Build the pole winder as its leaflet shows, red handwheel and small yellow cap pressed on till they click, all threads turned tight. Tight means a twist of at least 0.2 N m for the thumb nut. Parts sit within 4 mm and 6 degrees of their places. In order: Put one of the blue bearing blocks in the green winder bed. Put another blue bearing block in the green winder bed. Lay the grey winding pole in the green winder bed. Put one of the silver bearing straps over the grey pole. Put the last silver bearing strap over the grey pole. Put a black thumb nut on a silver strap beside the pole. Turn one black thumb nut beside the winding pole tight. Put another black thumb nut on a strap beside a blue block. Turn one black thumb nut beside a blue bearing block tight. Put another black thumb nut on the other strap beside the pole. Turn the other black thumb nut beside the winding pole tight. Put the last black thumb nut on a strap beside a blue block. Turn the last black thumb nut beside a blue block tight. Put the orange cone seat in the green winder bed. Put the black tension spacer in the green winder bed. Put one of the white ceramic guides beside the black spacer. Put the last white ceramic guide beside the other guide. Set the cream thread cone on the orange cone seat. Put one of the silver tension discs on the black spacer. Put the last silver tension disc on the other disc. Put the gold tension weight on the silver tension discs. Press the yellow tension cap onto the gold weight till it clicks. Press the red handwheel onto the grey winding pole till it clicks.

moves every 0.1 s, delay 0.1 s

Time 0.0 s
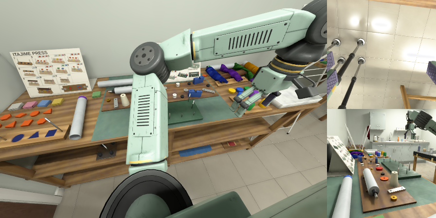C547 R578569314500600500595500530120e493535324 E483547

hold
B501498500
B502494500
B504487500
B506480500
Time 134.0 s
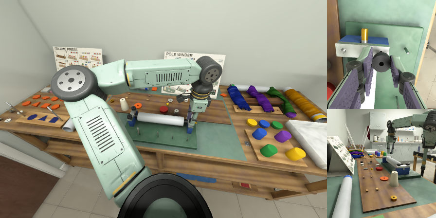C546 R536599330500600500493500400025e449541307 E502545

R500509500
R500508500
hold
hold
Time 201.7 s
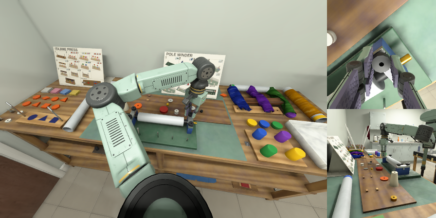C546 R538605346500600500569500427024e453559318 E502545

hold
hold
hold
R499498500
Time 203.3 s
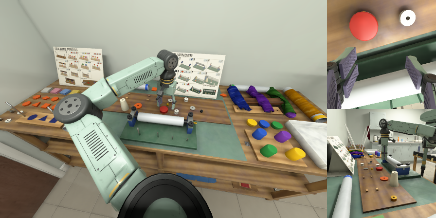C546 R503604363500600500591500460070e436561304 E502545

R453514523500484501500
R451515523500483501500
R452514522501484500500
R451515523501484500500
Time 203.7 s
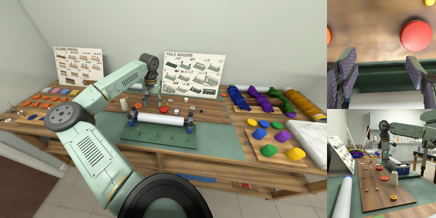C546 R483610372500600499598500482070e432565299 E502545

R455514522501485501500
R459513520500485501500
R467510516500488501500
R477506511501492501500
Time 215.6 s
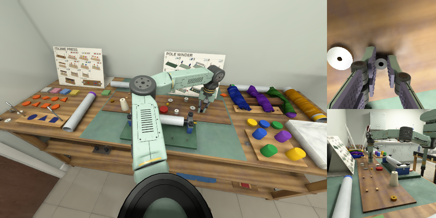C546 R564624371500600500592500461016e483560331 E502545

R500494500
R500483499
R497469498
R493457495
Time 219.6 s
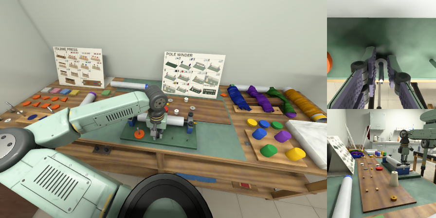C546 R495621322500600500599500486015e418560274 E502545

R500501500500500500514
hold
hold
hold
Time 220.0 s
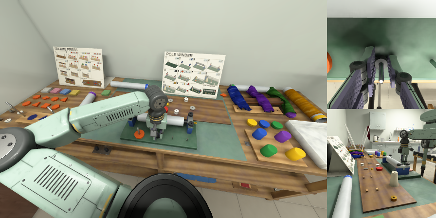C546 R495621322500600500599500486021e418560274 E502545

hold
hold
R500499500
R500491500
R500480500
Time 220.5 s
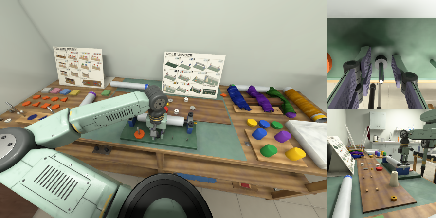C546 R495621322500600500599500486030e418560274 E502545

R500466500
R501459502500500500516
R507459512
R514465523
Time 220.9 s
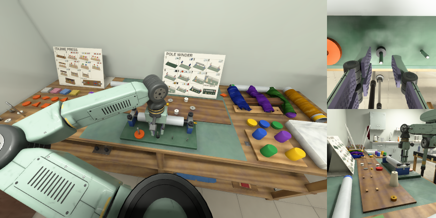C546 R495608322500600500599500486030e419555273 E502545

R521480534
R525494541
R526503544e526493541
R527505545
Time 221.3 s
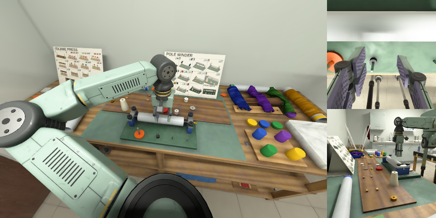C546 R502599335500600500599500486046e427549286 E502545

R527505545
R527506545
R527509545
R526513543
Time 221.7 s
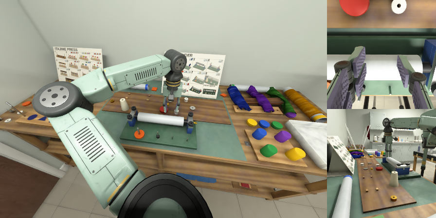C546 R513601353500600499599500486046e439548303 E502545

R521523534
R515531525
R508531514
R503522506
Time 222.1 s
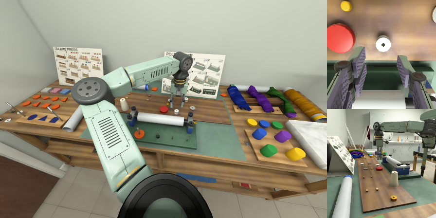C546 R522609368500600499599500486046e450553314 E502545

R500512501
hold
R500501500
hold
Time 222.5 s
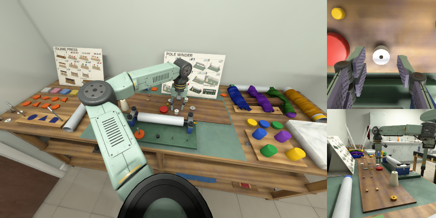C546 R523615369500600500599500486046e450556315 E502545

R500501500
R499509499
R499517498
R499520498
R500518500
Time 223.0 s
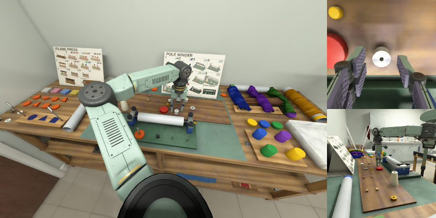C546 R523617369500600500599500486046e450557315 E502545

R500511500
R500504500
hold
hold
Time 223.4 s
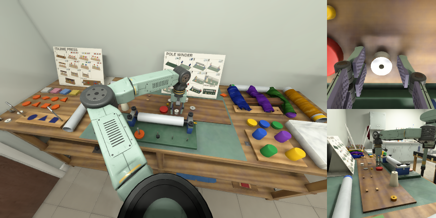C546 R522624369500600500599500486046e449560316 E502545

R500500500500500500460
R500500500500500500460
R500500500500500500460
R500500500500500500462
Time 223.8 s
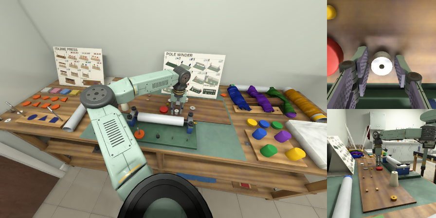C546 R522624369500600500599500486034e449560316 E502545

hold
hold
hold
hold
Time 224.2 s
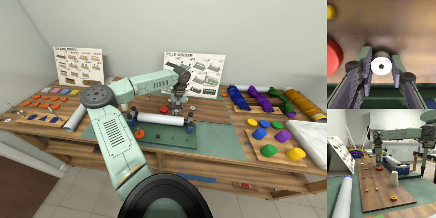C546 R522624369500600500599500486026e449560316 E502545

R500494500
R500483500
R499469496
R498458489
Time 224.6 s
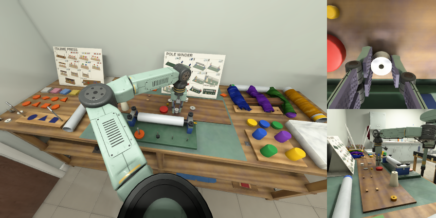C546 R522621368500600500599500486026e449558315 E502545

R496455479
R493459467
R491471456
R490483449e477486472
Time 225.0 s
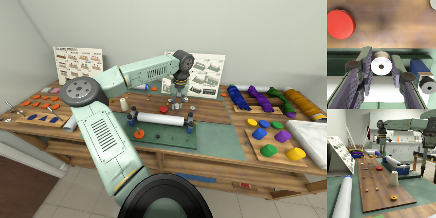C546 R521603360500600501599500486026e446549310 E502545

R489493445e476491470
R489497443e476494469
R489499444
R490500447
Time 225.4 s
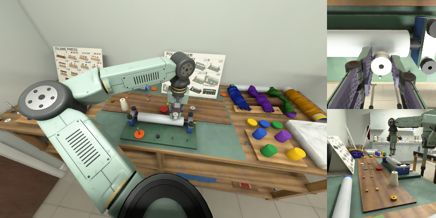C546 R516598335500600502599501486026e436545297 E502545

R492505457
R495511472
R498512487
hold
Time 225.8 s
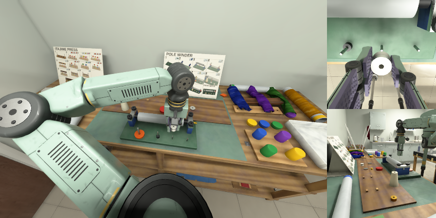C545 R513601320500600501599500486026e429546288 E502545

R500502499
hold
hold
hold
R500510500
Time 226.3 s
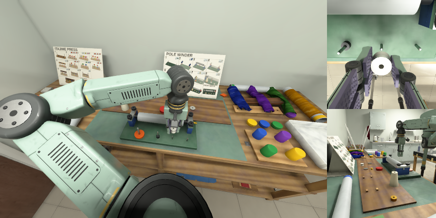C546 R513602320500600500599500486026e429547288 E502545

R500520500
R500524500
R500522500
R500517500
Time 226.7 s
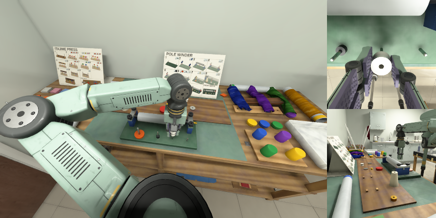C546 R513610320500600500599500486026e428549289 E502545

R500512500
R500511500
R500514499e498503500
R500516500e499504501
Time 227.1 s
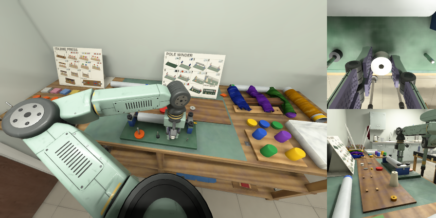C546 R513616320500600500599500486026e428552290 E502545

R500515500e499506502
R500509500e499504501
Re499501500
hold
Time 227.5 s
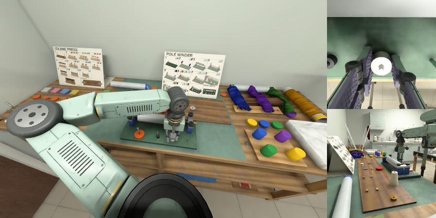C546 R513620319500600500599500486026e428554290 E502545

hold
R500501500500500500514
hold
hold
hold
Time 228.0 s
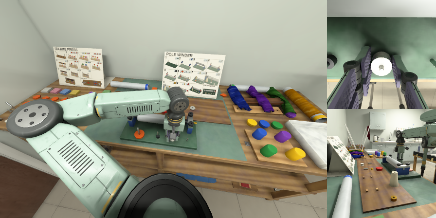C546 R513621319500600500599500486033e428554290 E502545

R500498500
R500489500
R500477501
R501464504
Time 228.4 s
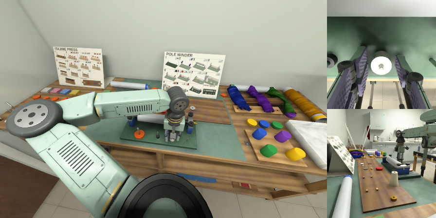C546 R513619319500600500599500486040e428553290 E502545

R503456510500500500506
R509459523
R514469537
R518484547499500500500e526490529
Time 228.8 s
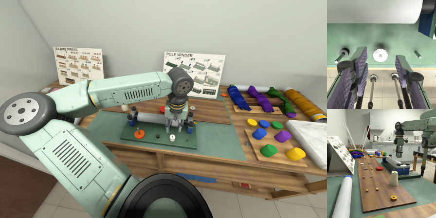C545 R515603324500600501599500486043e431547291 E502545

R519493551
R520498553
R519500552
R519501552
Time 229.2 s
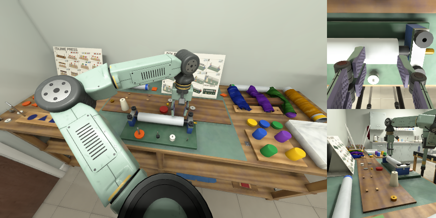C546 R522598345500600499599500486046e442544304 E502545

R520500553
R520500552
R520500552
R520501553
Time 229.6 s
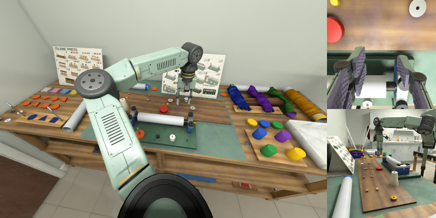C546 R530598366500600499599500486046e456546316 E502545

R520502553
R519508552
R517516548
R514529538
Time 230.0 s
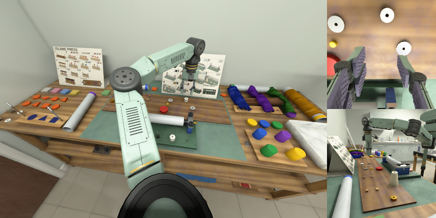C546 R538598388500600498599500486046e474550326 E502545

R510538526
R505536514
R502526506
R500514502
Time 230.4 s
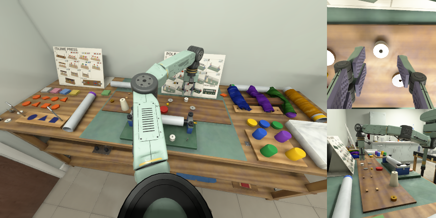C546 R543611399500600499599500486046e485558331 E502545

hold
R500501500
hold
R500502500
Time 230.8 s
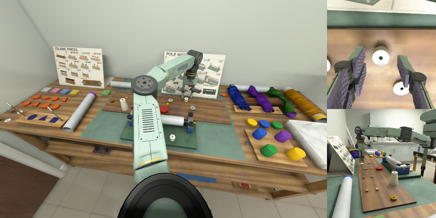C546 R543615400500600500599500486046e484560331 E502545

R499509498
R498517497
R498521498
R499519499
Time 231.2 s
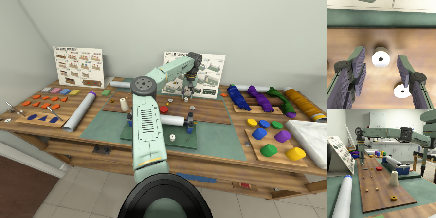C546 R543617399500600500599500486046e483561331 E502545

R501511500
R501504500
hold
hold
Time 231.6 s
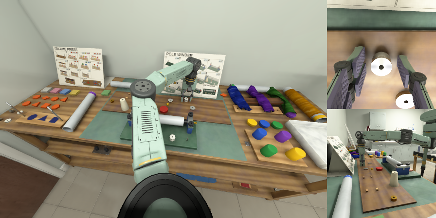C546 R543624399500600500599500486046e482564332 E502545

R500500500500500500460
R500500500500500500460
R500500500500500500460
R500500500500500500460
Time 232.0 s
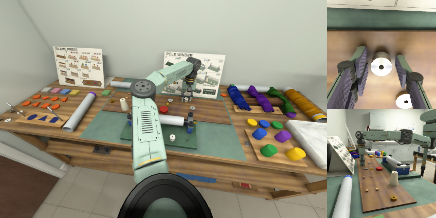C546 R543624399500600500599500486040e482564332 E502545

hold
hold
hold
hold
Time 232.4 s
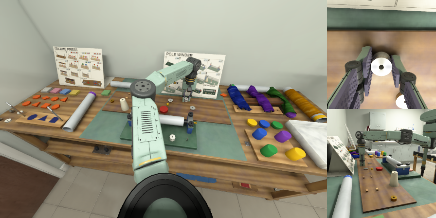C546 R543624399500600500599500486026e482564332 E502545

R500494499
R500483499
R499470495
R498459489
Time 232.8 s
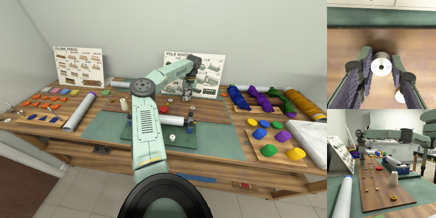C546 R542621399500600500599500486026e482562331 E502545

R496456477
R495463464e475474486
R494475454
R493485449
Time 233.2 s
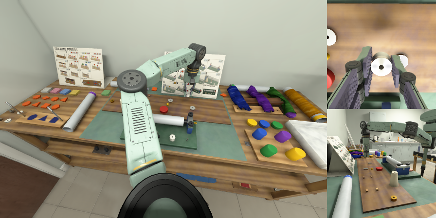C546 R541604390500600501599500486026e476553327 E502545

R493492447
R493494445
R492495444
R492495445
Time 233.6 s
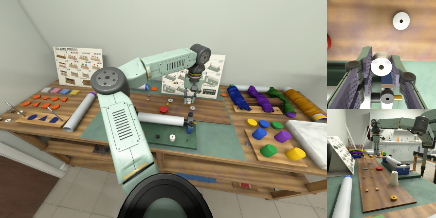C546 R538599365500600501599500486026e462547319 E502545

R493495444
R493495443
R493495444e479505486
R493495445e480508488
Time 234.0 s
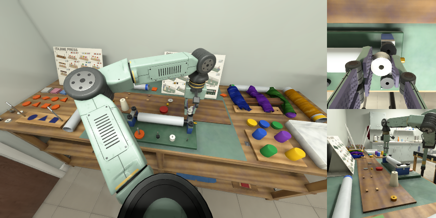C546 R535597345500600501599500486026e451543311 E502545

R493498447
R493504451
R495511462
R498517478
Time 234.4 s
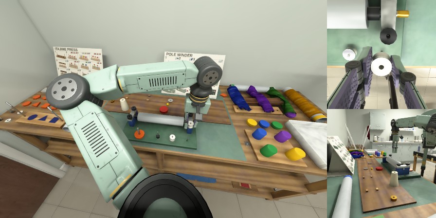C545 R532597321500600501599500486026e444545306 E502545

R500516492
hold
hold
hold
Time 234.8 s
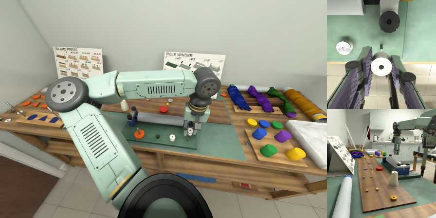C546 R532602317500600500599500486026e442547305 E502545

R500510499
R500520499
R500524499
R500522500
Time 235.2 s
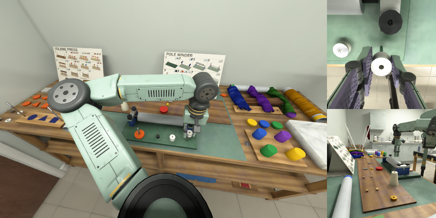C546 R532607317500600500599500486026e442549306 E502545

R500517500
R500512500
R500512500
R500514500
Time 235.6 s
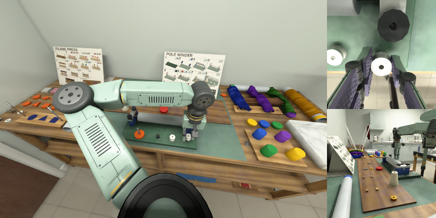C546 R532614317500600500599500486026e442552307 E502545

R500516500
R500515500
R500509500
R500503500
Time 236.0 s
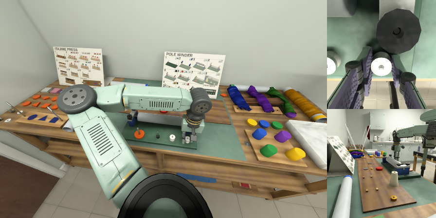C546 R532621317500600500599500486026e442555308 E502545

hold
hold
R500501499500500500514
hold
R500500500
